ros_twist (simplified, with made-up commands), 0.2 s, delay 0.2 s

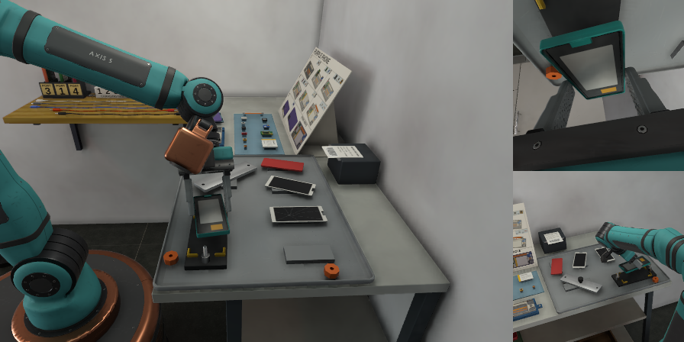R 450 -161 83, -1 -59 -81, 100 -2 1, 62. Camera 404 -705 473, 22 85 -49, 97 -23 3

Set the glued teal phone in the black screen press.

twist: {linear: {x: -0.006, y: 0.003, z: -0.008}, angular: {x: -0.02, y: -0.01, z: -0.10}}
gripper: {position: 0.057}
